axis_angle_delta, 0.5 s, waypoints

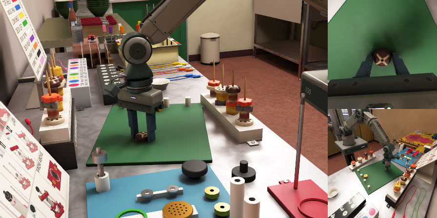R 678 82 24, 0 0 -100, 74 -67 0, 45. Base. Camera 690 975 422, -7 -93 -35, -99 10 -5

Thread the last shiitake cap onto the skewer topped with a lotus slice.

position: 0.0 0.0 -0.2; gripper: 4.2
base: 0.0 0.0 0.0
